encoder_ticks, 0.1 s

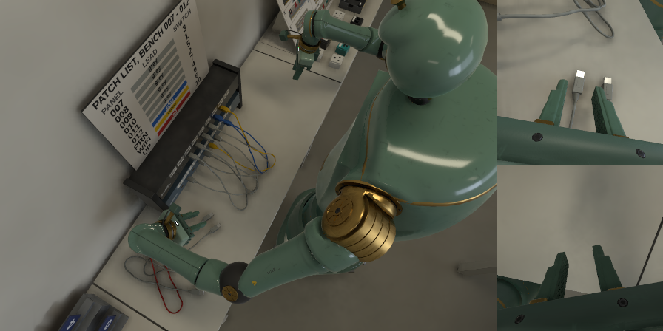R joints 17 46 -12 129 105 -137 66, 376 -298 156, 16 8 -98, 42 -91 0, 33. L joints 38 38 -27 59 132 -128 -68, 433 314 50, -30 -64 -71, -91 42 0, 33. Torso joints 374. Base. Camera 165 437 998, 21 -35 -91, -88 -47 -2
2237,2577,1910,3514,3244,489,2795,33,2481,2483,1737,2722,3552,592,1274,33,374,0,0,2048

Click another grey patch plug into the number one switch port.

2237,2577,1910,3515,3245,489,2796,33,2443,2477,1765,2749,3516,640,1271,33,374,0,0,2048
